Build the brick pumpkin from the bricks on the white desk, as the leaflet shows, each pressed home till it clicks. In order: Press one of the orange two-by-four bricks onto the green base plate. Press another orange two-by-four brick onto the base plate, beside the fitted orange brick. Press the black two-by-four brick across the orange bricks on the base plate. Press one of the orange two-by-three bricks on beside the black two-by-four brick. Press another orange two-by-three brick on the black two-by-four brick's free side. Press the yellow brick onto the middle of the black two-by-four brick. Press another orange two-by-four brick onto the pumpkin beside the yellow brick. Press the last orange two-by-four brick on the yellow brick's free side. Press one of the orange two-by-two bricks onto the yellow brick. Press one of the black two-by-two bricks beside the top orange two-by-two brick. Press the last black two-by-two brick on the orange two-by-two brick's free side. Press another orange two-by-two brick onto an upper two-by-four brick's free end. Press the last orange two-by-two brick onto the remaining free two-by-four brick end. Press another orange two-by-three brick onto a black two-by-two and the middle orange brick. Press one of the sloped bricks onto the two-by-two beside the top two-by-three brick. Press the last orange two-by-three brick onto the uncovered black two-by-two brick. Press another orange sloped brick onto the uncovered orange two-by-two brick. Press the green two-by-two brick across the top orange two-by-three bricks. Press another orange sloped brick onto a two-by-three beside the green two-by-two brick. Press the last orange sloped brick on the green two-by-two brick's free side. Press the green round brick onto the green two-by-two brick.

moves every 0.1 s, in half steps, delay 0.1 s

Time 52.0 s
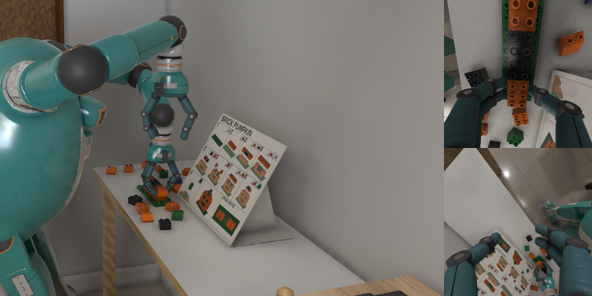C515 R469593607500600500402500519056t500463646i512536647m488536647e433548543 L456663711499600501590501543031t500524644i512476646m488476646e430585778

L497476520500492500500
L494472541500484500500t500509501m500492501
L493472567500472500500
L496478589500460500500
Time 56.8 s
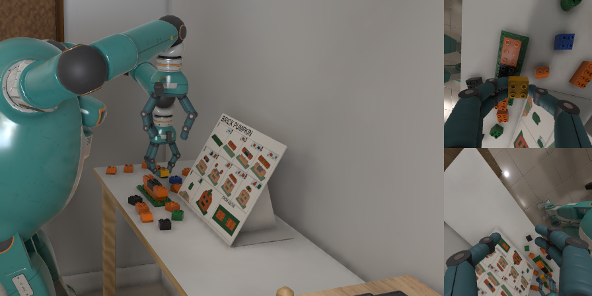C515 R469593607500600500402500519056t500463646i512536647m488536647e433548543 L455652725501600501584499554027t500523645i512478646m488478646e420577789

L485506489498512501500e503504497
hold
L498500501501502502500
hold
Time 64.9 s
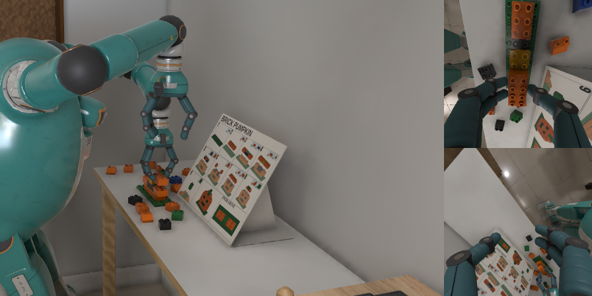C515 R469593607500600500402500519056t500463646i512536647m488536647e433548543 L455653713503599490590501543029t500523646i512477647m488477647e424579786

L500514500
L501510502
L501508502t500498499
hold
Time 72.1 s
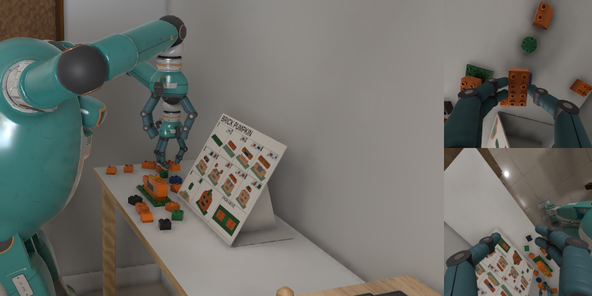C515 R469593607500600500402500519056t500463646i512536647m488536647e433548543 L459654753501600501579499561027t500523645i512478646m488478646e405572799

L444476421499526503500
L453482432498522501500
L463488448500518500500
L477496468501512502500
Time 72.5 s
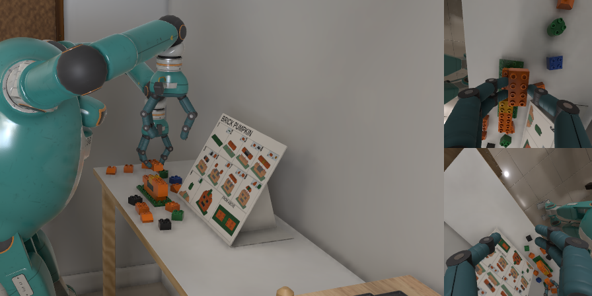C515 R469593607500600500402500519056t500463646i512536647m488536647e433548543 L448649738500600500589500546027t500523645i512478646m488478646e408571798

L488502481
L495502493498502501500
hold
hold
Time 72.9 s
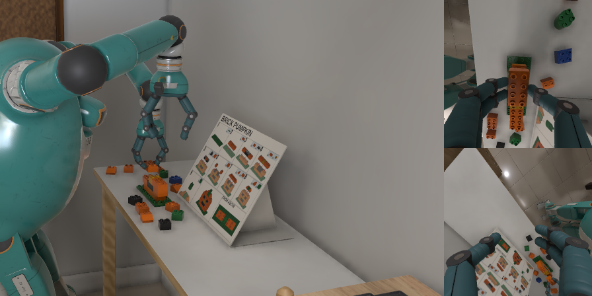C515 R469593607500600500402500519056t500463646i512536647m488536647e433548543 L446649734500600500591500542027t500523645i512478646m488478646e410572797

hold
L502510499
L503518501501498502500t500493498i500505499m500505499
L500522500t500494498m500504499
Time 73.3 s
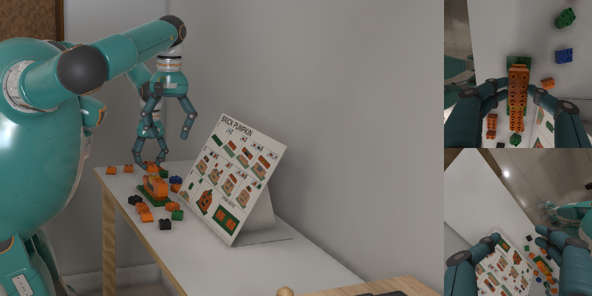C515 R469593607500600500402500519056t500463646i512536647m488536647e433548543 L446651734499600500591500542027t500523645i512478646m488478646e410573797

L499524498500500500500i500504499
L501520497t500495498
L502514499m500504499
L500510500
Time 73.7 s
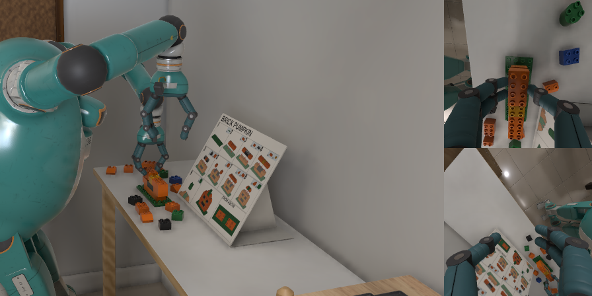C515 R469593607500600500402500519056t500463646i512536647m488536647e433548543 L446655734499600500591501542028t500523645i512478646m488478646e410576796

L500508500t500494498i500505499
Lt500492498i500506499m500505499
L500504500m500506499
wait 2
L500502500t500495499i500505499m500504499
L500496500t500498500i500502500m500501500
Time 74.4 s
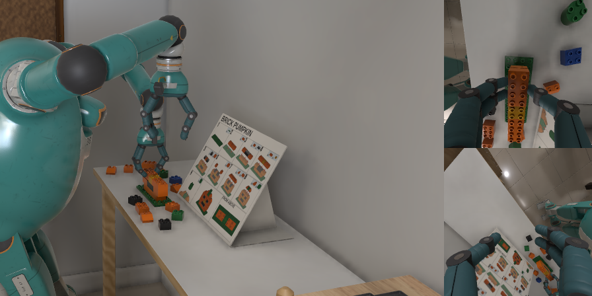C515 R469593607500600500402500519056t500463646i512536647m488536647e433548543 L446656734499600500591501542027t500522645i512478646m488478646e411577796

L500480500499500503500t500501500i500499500m500499500e501482502
L503466501495500504500t500502500i500498500m500498500e497472503
L503472501497500503500i500497500m500497500
Lm500498500
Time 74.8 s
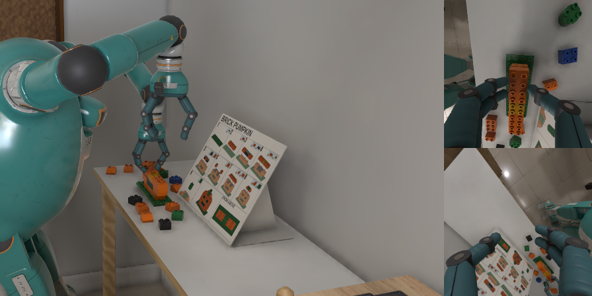C515 R469593607500600500402500519056t500463646i512536647m488536647e433548543 L446651734498600498591503542031t500524645i512476647m488476647e410574796

Lt500502500
Lm500499500
Lt500496500i500505500m500504500
Lm500505500
L500502500i500506500m500505500
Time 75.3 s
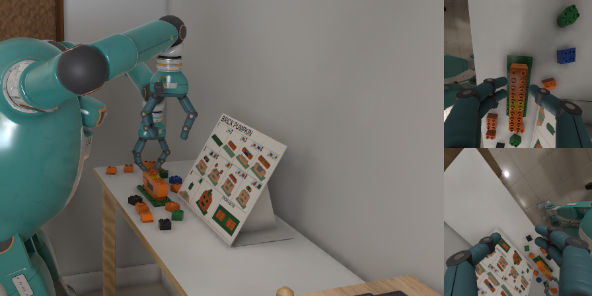C515 R469593607500600500402500519056t500463646i512536647m488536647e433548543 L446651734497600499591503542033t500525645i512475647m488475647e410573796

L500506500t500496500i500506500m500505500
L500508500t500499500i500501500m500501500
L500512500t500492498i500506498m500506498
L500518500t500498500i500502500m500503500
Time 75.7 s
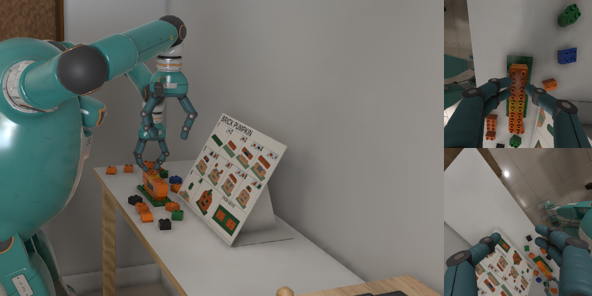C515 R469593607500600500402500519056t500463646i512536647m488536647e433548543 L446652734497600499591503542022t500520645i512482647m488481647e410573796

L500526500t500496499i500505499m500504499
L500532500499500503500
L503530503493500515500
L506530504487498528500t500497499
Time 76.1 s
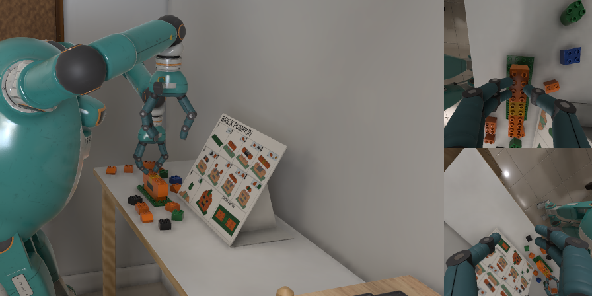C515 R468593607500600500402500519056t500463646i512536647m488536647e433548543 L446654734496600499591504542017t500517644i512483645m488483645e411575796

L503528503490498523500t500497499i500506499m500504499
Lt500500501i500506499m500504499
L493526498
hold
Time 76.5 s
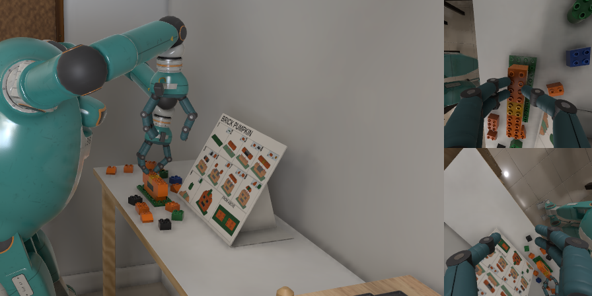C515 R469593607500600500402500519056t500463646i512536647m488536647e433548543 L447655734483598492589519542017t500514641i512480647m488480646e412576795

L493524498
L493512498t500506503i500501499m500501500
L493500498t500516504i500492500m500491500
L499494503498498501500t500521504i500485500m500485501
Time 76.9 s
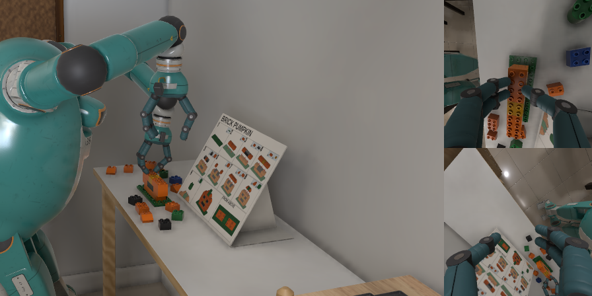C515 R469593607500600500402500519056t500463646i512536647m488536647e433548543 L447655734483598492589518542018t500515642i512480647m488480646e412576795

L507490508500494500500t500521503i500485500m500485500
L522486519501482497500
L538488532503468497500t500504500
L557494549505454496500
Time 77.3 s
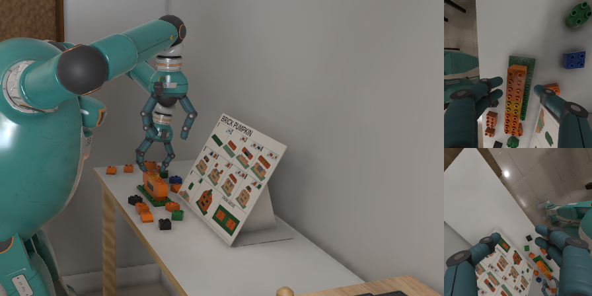C515 R469593607500600500402500519056t500463646i512536647m488536647e433548543 L449653736484598491586518548054t500536646i512466647m488466647e411574796

L571502563504442494500
L580510570506436493500
L583518571509434495500e510502494
L583522571509434495500
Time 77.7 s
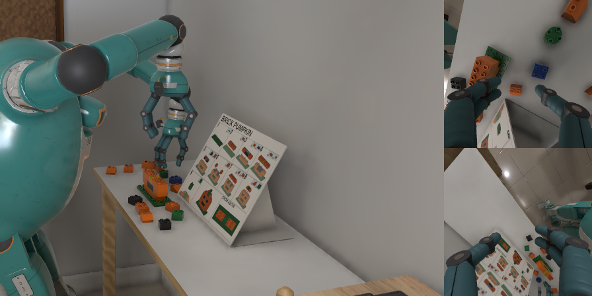C515 R469593607500600500402500519056t500463646i512536647m488536647e433548543 L464652749492599490560513579056t500537646i512464646m488464646e410574797

L585522572510432494500
L585522570511432496500
L580522570510436498500
L570520561510444498500
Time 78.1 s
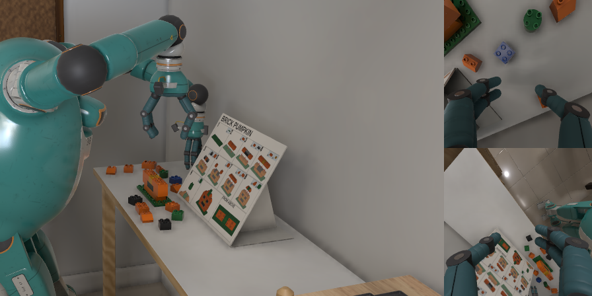C515 R469593607500600500402500519056t500463646i512536647m488536647e433548543 L482657765499600494514506599056t500537646i512464646m488464646e416577793

L559516548508454499500
L541512534506468500500
L522508519504480500500
L510504509
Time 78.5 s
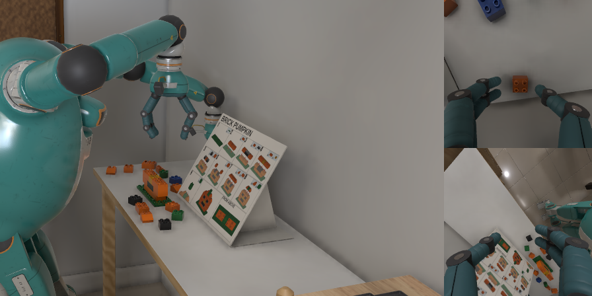C515 R469593607500600500402500519056t500463646i512536647m488536647e433548543 L495660776500600499479501598056t500537646i512464646m488464646e424581785

hold
L500500500
hold
L500504500t500496500i500504500m500504500
L497518499t500488500i500512500m500512500
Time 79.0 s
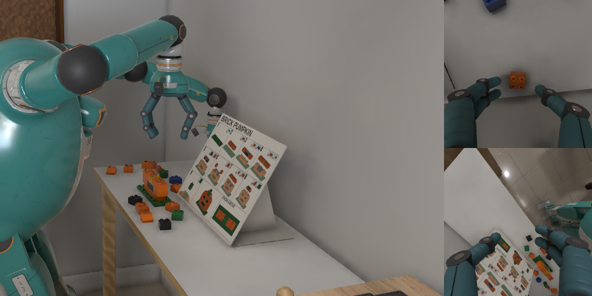C515 R469593607500600500402500519056t500463646i512536647m488536647e433548543 L496661777500600500475500597056t500537646i512464646m488464646e425581784

L497532497t500488500
L497536499499500498500t500488500i500512500m500512500
L499530498t500487500i500512500m500512500
L499518498t500497500i500501500m500502500
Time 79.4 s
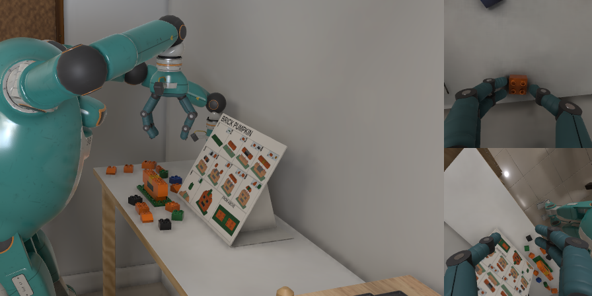C515 R469593607500600500402500519056t500463646i512536647m488536647e433548543 L496666777500600500476500597033t500525646i512476647m488475646e425584784

Lt500496498i500502499m500501499
Lt500492496i500504498m500503498
L500502500t500491496i500506498m500505498
L499496498500502500500t500492497
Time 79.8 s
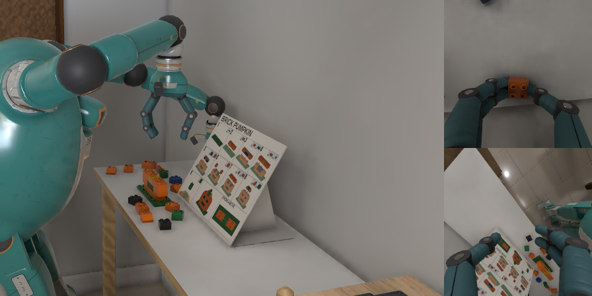C515 R469593607500600500402500519056t500463646i512536647m488536647e433548543 L496668776501600500476500597028t500523645i512478646m488477646e425585783

L496488495500504500500t500492498m500506499
L489478487500510500500i500507498
L477472474500520500500
L462468457500534500500
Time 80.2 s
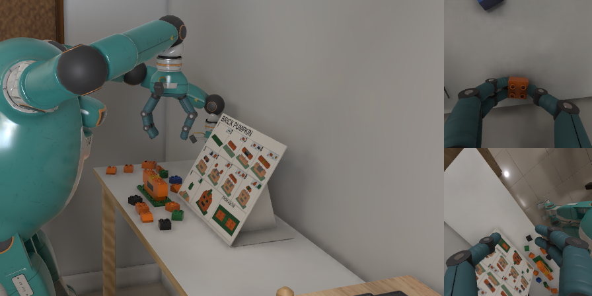C515 R469593607500600500402500519056t500463646i512536647m488536647e433548543 L494666775500600500479500598027t500522645i512478646m488478646e424583785

L449468440500544500500
L440470427500552500500
L434474423499558503500
L431474420499560503500
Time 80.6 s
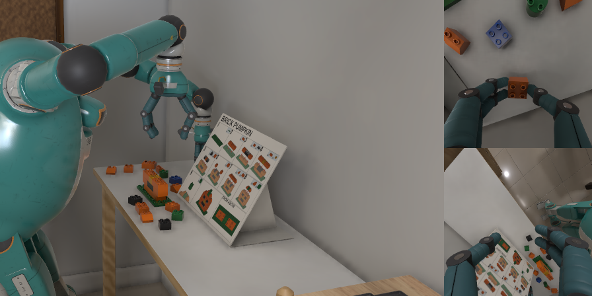C515 R469593607500600500402500519056t500463646i512536647m488536647e433548543 L484659763501600500511499599027t500522645i512478646m488478646e418578791

L432474419498560501500e490476508
L432474419498560501500
L433474421501560502500
L433478421501560502500
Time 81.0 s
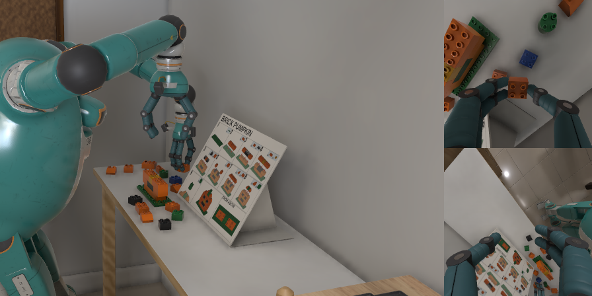C515 R469593607500600500402500519056t500463646i512536647m488536647e433548543 L470653745501600500553499585027t500522645i512478646m488478646e415573793

L436480422499558503500
L444486432498550501500
L453492445498542501500
L468498461499530503500
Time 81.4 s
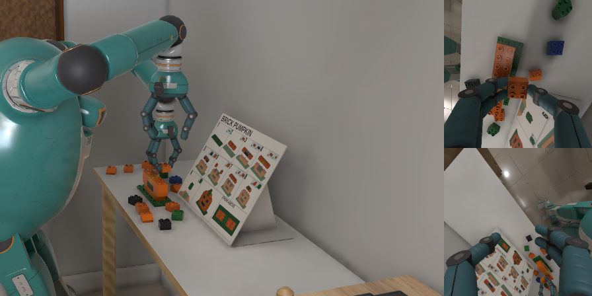C515 R469593607500600500402500519056t500463646i512536647m488536647e433548543 L456649729501600500584499555027t500522645i512478646m488478646e418572791

L481500477501516502500
L492500490500506500500
L497500499498502501500
hold
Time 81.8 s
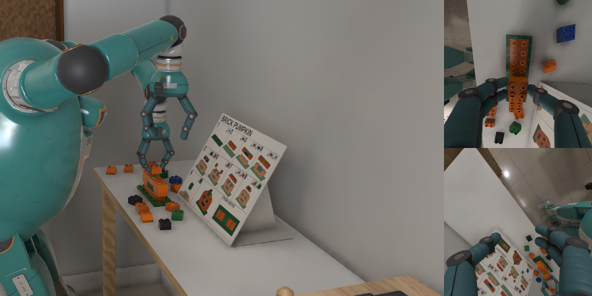C515 R469593607500600500402500519056t500463646i512536647m488536647e433548543 L451648723501600500591500542027t500522645i512478646m488478646e420573789

hold
L500506500501498502500t500494499i500505499m500505499
L500512500t500498500i500502500m500502500
L500514500t500499500i500501500m500501500
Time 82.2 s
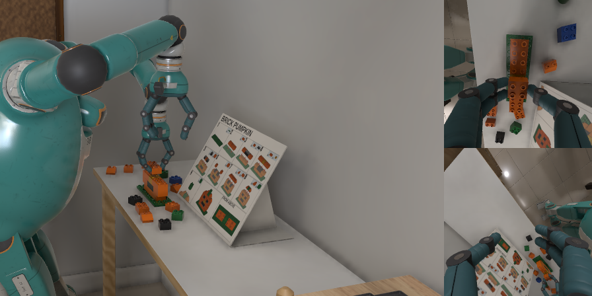C515 R469593607500600500402500519056t500463646i512536647m488536647e433548543 L451649723500600499591501542027t500522645i512478646m488478646e420573789

L500510500i500501500m500501500e502500499
L500508500e502498499
L500506500
L500506500
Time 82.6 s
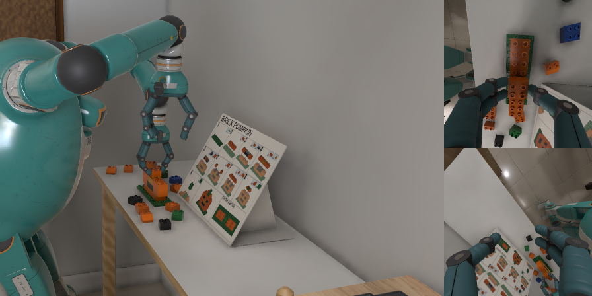C515 R469593607500600500402500519056t500463646i512536647m488536647e433548543 L451651723499600500591501542029t500523646i512477647m488477647e421574789

Lt500498499
Li500502499
hold
Lt500497499m500502499
L501500497500498500500
Li500503499
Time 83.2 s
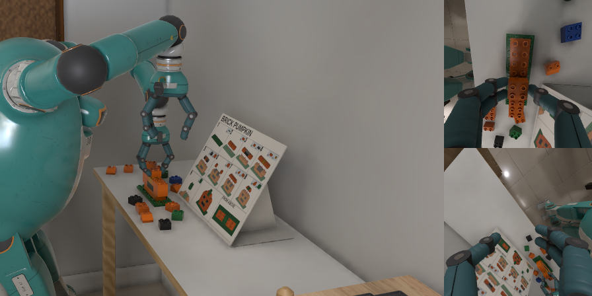C515 R469593607500600500402500519056t500463646i512536647m488536647e433548543 L451652723499600500591501542029t500523645i512477646m488477647e421574789

L501502497m500503499
L500504500t500498500i500501500m500502500
L500504500t500496499i500503500m500503500
Lt500493498i500505499m500505499
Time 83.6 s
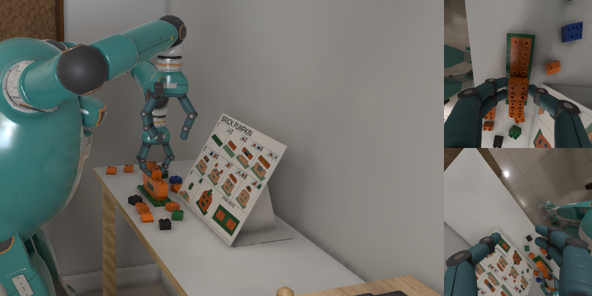C515 R469593607500600500402500519056t500463646i512536647m488536647e433548543 L451652723499600500590501543029t500523645i512478646m488477646e421574789

Lt500492498
Lt500493498
Lt500492497i500506498m500507498
L500508500t500483494i500513496m500513496
L500514500t500474489i500520493m500521493
L500520500t500473487i500522492m500522492
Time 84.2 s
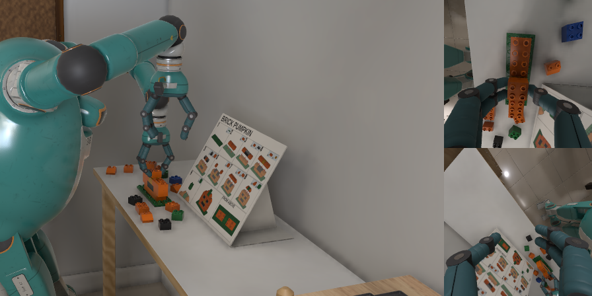C515 R469593607500600500402500519056t500463646i512536647m488536647e433548543 L451652723499600500590501543027t500522645i512478646m488478646e421575788

L500524500m500523492
L500520500m500522492
L498520501
Lt500472487i500523492m500523492
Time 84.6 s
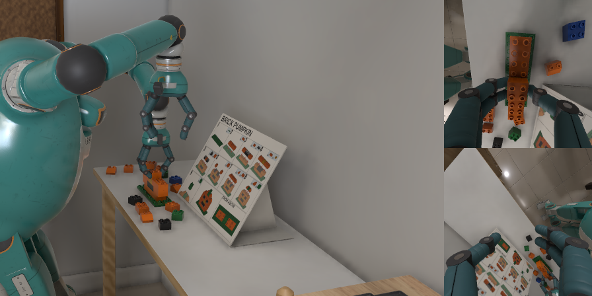C515 R468593607500600500402500519056t500463646i512536647m488536647e433548543 L451654723500600499590501543025t500521644i512479646m488478646e421575788

Lt500471486i500523491m500524491
L500518500t500477490i500518494m500519494
L500512500t500492498i500506499m500507499
L500504500t500501500i500499500m500499500
L500500500t500502500i500498500m500498500
L500498500t500503500i500497500m500497500
L500494500t500504500i500497500m500497500
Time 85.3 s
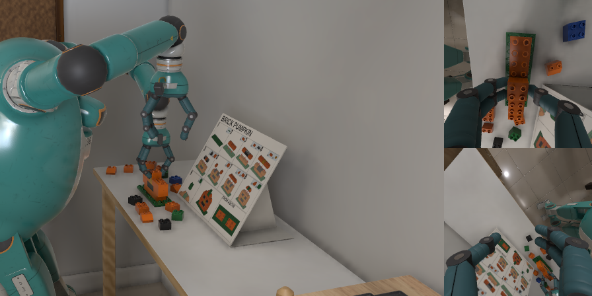C515 R469593607500600500402500519056t500463646i512536647m488536647e433548543 L451654723499600500590501543029t500523644i512477646m488476646e421576788

L500488500t500513500i500489500m500489500
L500480500t500512501i500489501
L500472500
L500468500
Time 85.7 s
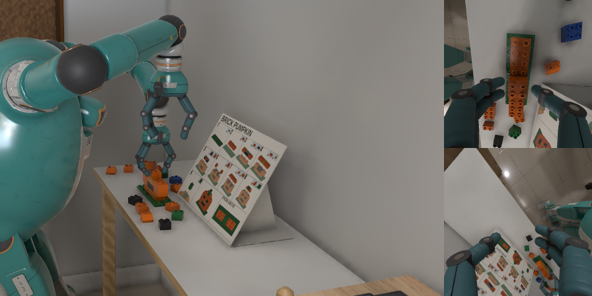C515 R469593607500600500402500519056t500463646i512536647m488536647e433548543 L451651723499600500590501543048t500533645i512468646m488468646e421574789

L500468500
L500474500
L500482500
hold
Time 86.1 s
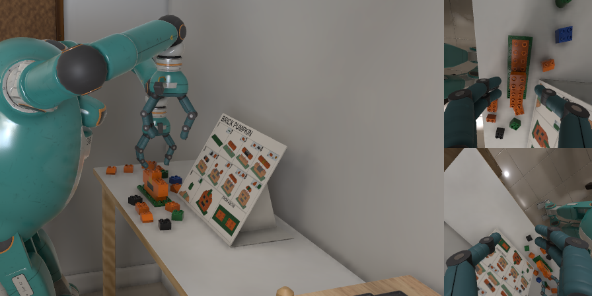C515 R469593607500600500402500519056t500463646i512536647m488536647e433548543 L451644723499600500590501543055t500536645i512465647m488465646e420570789

hold
hold
hold
B499500500
B495495500
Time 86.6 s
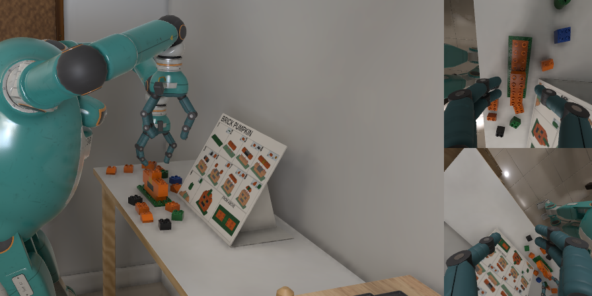C515 R469593607500600500402500519056t500463646i512536647m488536647e433548543 L451643723499600500590501543055t500536645i512464647m488465646e420570789

B486487500
B477479499
B472474499
B471472499
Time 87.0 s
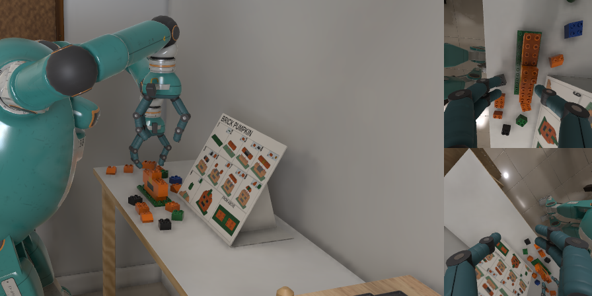C515 R463593600500600500402500520056t500463646i512536647m488536647e429548537 L446643715499600499590501543055t500536645i512464647m488465646e416570783

B474475500
B481482500
B491492500
hold
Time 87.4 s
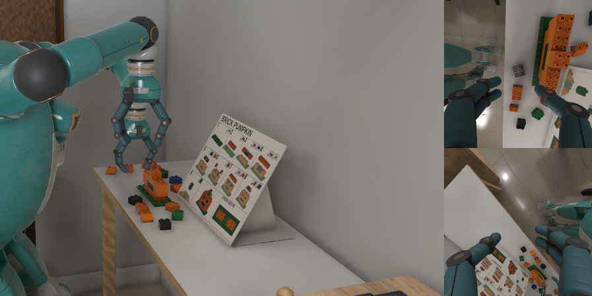C515 R454593587500600501402500520056t500463646i512536647m488536647e420548524 L437643703499600500590501543055t500536645i512464647m488465646e408570771

hold
hold
hold
hold
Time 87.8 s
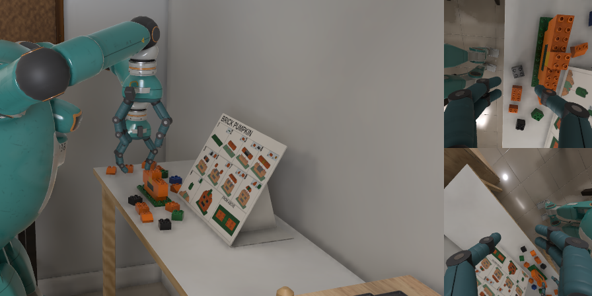C515 R455593589500600500402500520056t500463646i512536647m488536647e419548524 L438643704499600499590501543055t500536645i512464647m488465646e407570771

hold
hold
L505504492
L511506479500502500500
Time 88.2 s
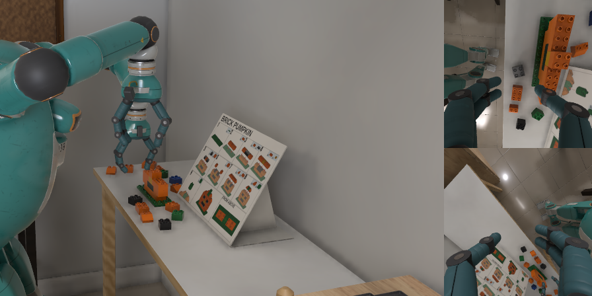C515 R455593588500600500402500520056t500463646i512536647m488536647e419548524 L438643704499600499590501543055t500536645i512464647m488465646e407570770

L522514462500504500500
L533522447500506500500
L544528430500508500500
L551530416499510498500
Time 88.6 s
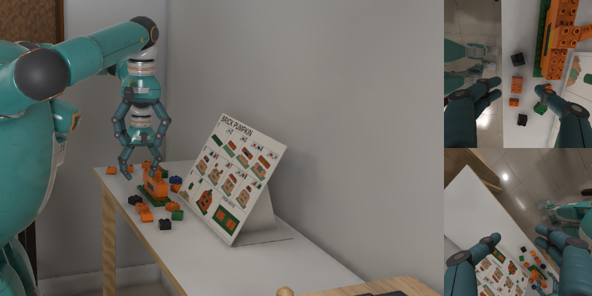C515 R455593588500600500402500520056t500463646i512536647m488536647e419548524 L443647694499600500592501539055t500536645i512464647m488465646e414574764

L553532409501510497500
L551532410501508497500
L552534412499508498500e544522408
L551534414499510498500
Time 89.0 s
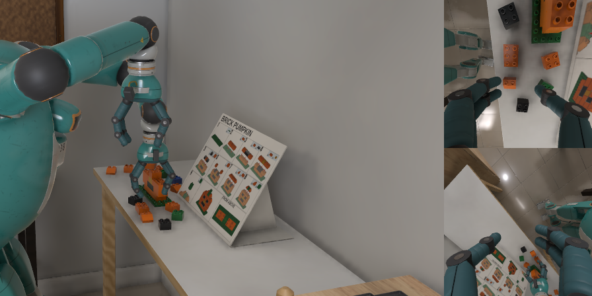C515 R455593588500600500402500520056t500463646i512536647m488536647e419548524 L455654675499600500594501533055t500536645i512464647m488465646e427581745

L544528425499508498500
L535522440499506498500
L525516458499504498500
L514510475499504498500
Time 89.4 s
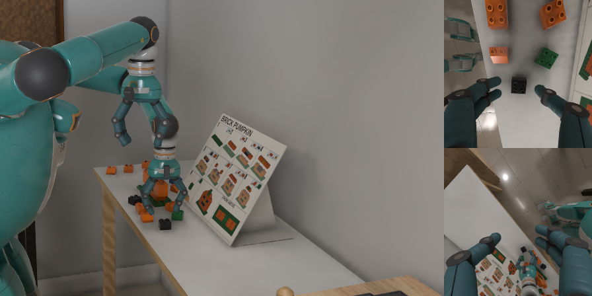C515 R455593588500600500402500520056t500463646i512536647m488536647e419548524 L464660660500600500596500528055t500536645i512464647m488465646e433585727

L506504489
hold
hold
hold
L499516503500498500500t500492500i500509500m500508500
